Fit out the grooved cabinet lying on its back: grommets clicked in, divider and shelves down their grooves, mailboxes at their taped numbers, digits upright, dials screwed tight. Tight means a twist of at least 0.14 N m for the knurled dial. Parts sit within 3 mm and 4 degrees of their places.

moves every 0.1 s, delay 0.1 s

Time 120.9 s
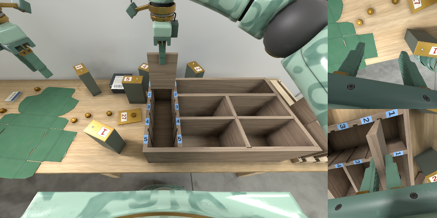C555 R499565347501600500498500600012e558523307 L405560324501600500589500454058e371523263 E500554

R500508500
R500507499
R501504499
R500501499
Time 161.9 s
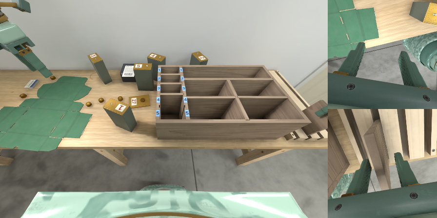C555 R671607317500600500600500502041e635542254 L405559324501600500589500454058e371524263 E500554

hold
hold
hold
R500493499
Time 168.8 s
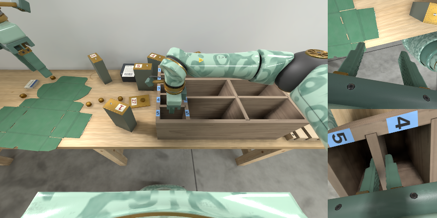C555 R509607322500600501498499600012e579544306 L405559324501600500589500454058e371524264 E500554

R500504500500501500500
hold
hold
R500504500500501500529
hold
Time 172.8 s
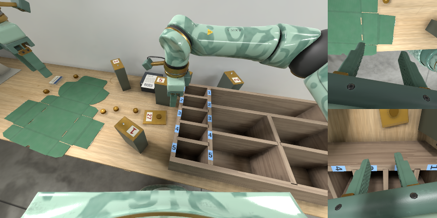C555 R509589322500600500499500600041e580533306 L405559324501600500589500454058e371524263 E500554

hold
hold
hold
hold
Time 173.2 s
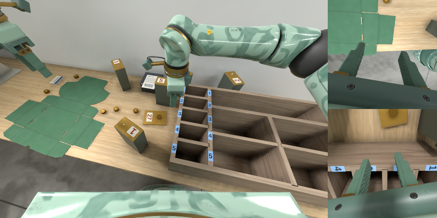C555 R509589322500600500499500600041e580534306 L405559324501600500589500454058e371524263 E500554

R512500507500499500540
R526500514500498500540
R537500521500498500540
R543500525500497500531
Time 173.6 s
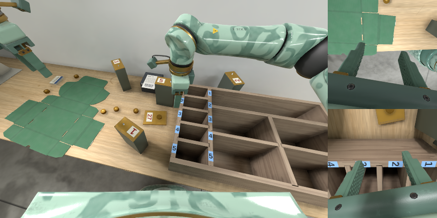C555 R514590325500600500497500600079e584533305 L405559324501600500589500454058e371524263 E500554

R546501527501497500500
R546501527501497500500
R546500527500497500500
R547500527500497500500
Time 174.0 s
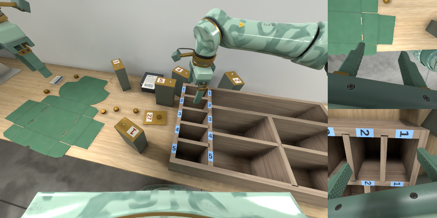C555 R533590337500600500493500600110e596532300 L405559324501600500589500454058e371524263 E500554

R546500527501497500500
R546501527501497500500
R546501527500497500500
R546501527500497500500
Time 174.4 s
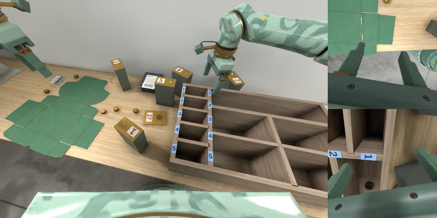C555 R554590349499600500488500599110e603531296 L405559324501600500589500454058e371524263 E500554

R546500528501497500500
R546500527501497499500
R544500526501497499500
R539501524501497500500
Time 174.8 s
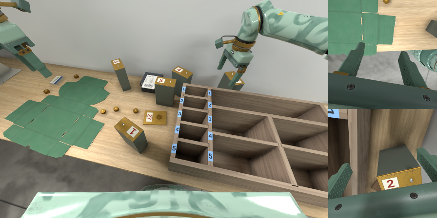C555 R576591362500600499483501599110e604531295 L405559324501600500589500454058e371524263 E500554

R531501519501498500500
R521500513501498500500
R511500507
R503500502
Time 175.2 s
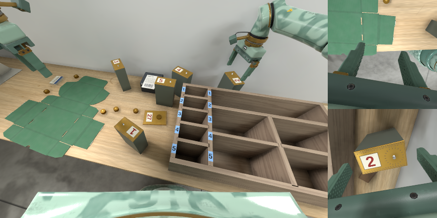C555 R588591368499600500480500598110e601532297 L405559324501600500589500454058e371524263 E500554

hold
hold
R502509497
R504518494
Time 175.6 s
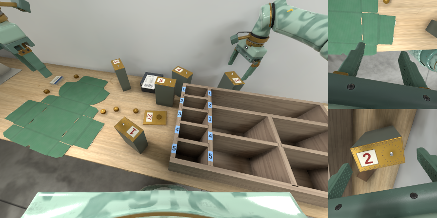C555 R589591369499600500480500598110e600532298 L405559324501600500589500454058e371524263 E500554

R503520495
R501518498
R500517499
R500515499
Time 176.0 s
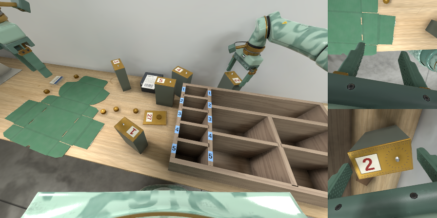C555 R590600368500600500480500598110e602536297 L405559324501600500589500454058e371524263 E500554

R500509499
hold
hold
hold
R500499500500500499460
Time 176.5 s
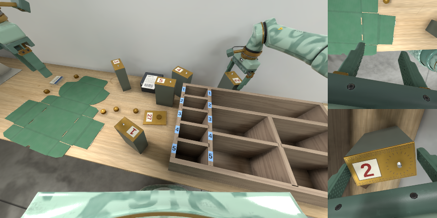C555 R590603367499600500480500598110e602538297 L405559324501600500589500454058e371524263 E500554

R500499500500500499460
R500499500500500500460
R500499499500500500490
R500499499500500500490
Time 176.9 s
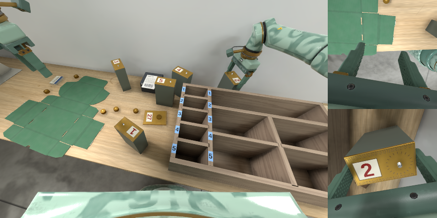C555 R590603368500600500480500598098e602538297 L405559324501600500589500454058e371524263 E500554

R500499499500500500490
R500491500
R500477500
R500461500
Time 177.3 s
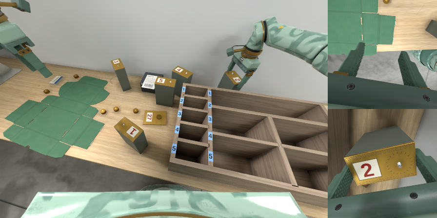C555 R590601367500600500480500598098e602538296 L405559324501600500589500454058e371524263 E500554

R500448499
R499444498
R498443498
R495445496
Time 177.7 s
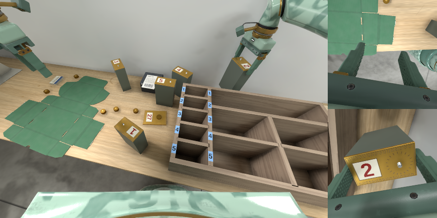C555 R590580367500600500480500598098e602527296 L405559324501600500589500454058e371524263 E500554

R490446493
R484452488500504500500
R480462484500511500500
R480474484500518500500
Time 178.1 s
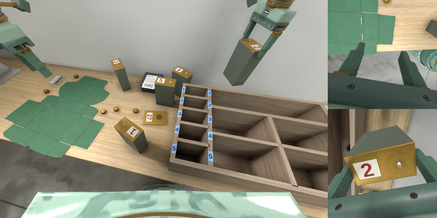C555 R585560364500600500485500599098e600516294 L405559324501600500589500454058e371524263 E500554

R482484485500524500500
R481489485499527500500
R480492484499528500500e506502496
R479494482500529500500
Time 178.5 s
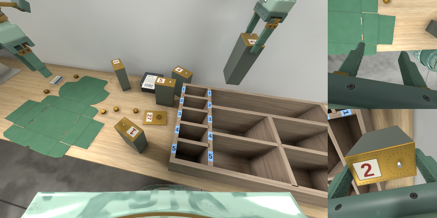C555 R577554357500600500521500598098e602512291 L405559324501600500589500454058e371524263 E500554

R477497481500529500500
R475499480499528501500
R473500478499529500500
R473501478499529500500
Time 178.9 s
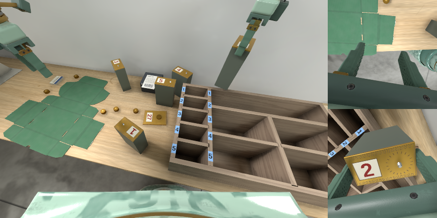C555 R567554350500600500560500580098e605514290 L405559324501600500589500454058e371524263 E500554

R473501478499528500500
R473501478499528500500
R473501478499529500500
R473501478499529500500
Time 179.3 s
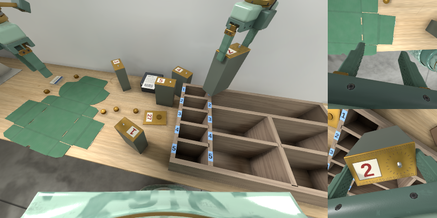C555 R555555341500600500588500548098e605516291 L405559324501600500589500454058e371524263 E500554

R473502478499528500500
R473501478499528500500
R473501478499528499500
R475501480499526499500
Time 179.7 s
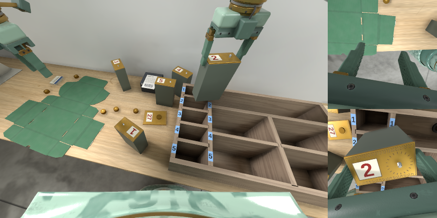C555 R543556331500600500600500507098e603519294 L405559324501600500589500454058e371524263 E500554

R480501484500521500500
R487500489500514500500
R495499495500507500500
hold
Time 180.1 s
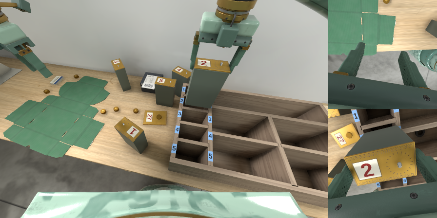C555 R535557326500600500598500480098e599522297 L405559324501600500589500454058e371524263 E500554

hold
R498503500501499499500
R496507501502499498500
R497509501502500499500
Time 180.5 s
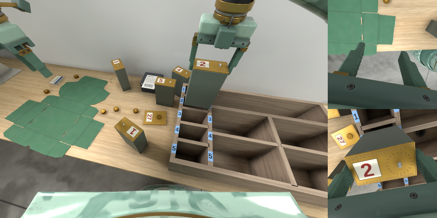C555 R534558326501600501598499480098e598522297 L405559324501600500589500454058e371524263 E500554

R499508501
R500508500
R500507499
R500504499500500499500e498505502
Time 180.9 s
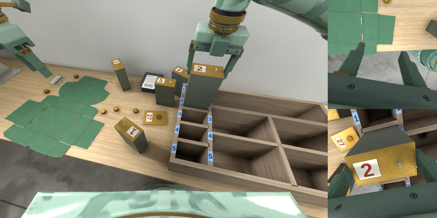C555 R534563326501600503598499480098e598525298 L405559324501600500589500454058e371524263 E500554

hold
hold
hold
R500510499
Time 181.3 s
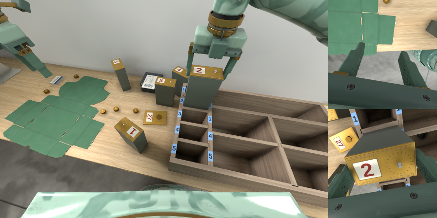C555 R534563326502600503598498480098e597526298 L405559324501600500589500454058e371524263 E500554

R500523499
R500532500
R500534500
R500535499500500500500
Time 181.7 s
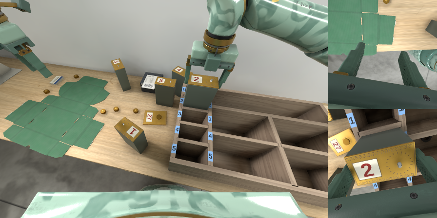C555 R534576326502600503598499480098e599534298 L405559324501600500589500454058e371524263 E500554

R500535499
R501532499
R501529499
R500522499
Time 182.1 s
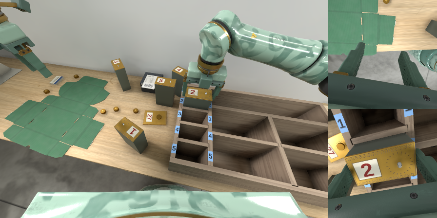C555 R534591326502600503598499480098e600543298 L405559324501600500589500454058e371524263 E500554

R500515499
R500510499
R500507500
R500503500
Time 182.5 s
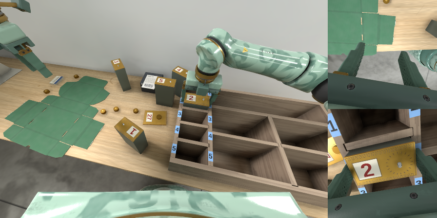C555 R534597326502600503598498480098e600546298 L405559324501600500589500454058e371524263 E500554

R500500499
hold
hold
R500498499500500500509
hold
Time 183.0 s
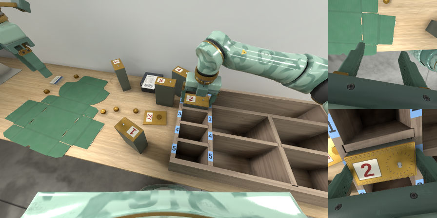C555 R534598326502600503598499480098e600547297 L405559324501600500589500454058e371524263 E500554

R500498500500500500509
R500498499
R499498496501500500509
R499498492
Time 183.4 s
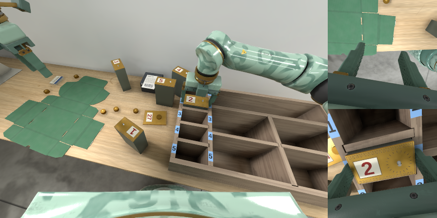C555 R534598326502600503598499480098e600547297 L405559324501600500589500454058e371524263 E500554

R499498490500500500500
R498498489
R497499489
R498501489
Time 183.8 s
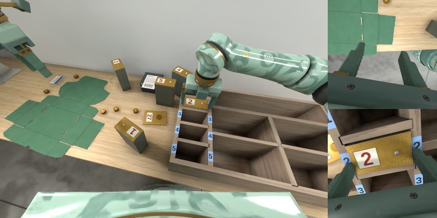C555 R533597323502600504598499480098e600547297 L405559324501600500589500454058e371524263 E500554

R499500493
hold
R500499499
hold
R500500499500500500512
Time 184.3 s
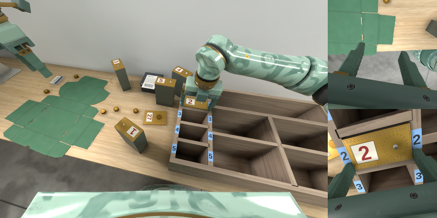C555 R533598321502600503598499480098e600548297 L405559324501600500589500454058e371524263 E500554

hold
hold
hold
R500498500
R500486499
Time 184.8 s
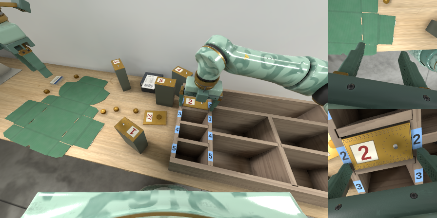C555 R533598321502600503598499480110e600548297 L405559324501600500589500454058e371524263 E500554

R501472499
R510464499500500501500
R520464499499500501500
R534472498
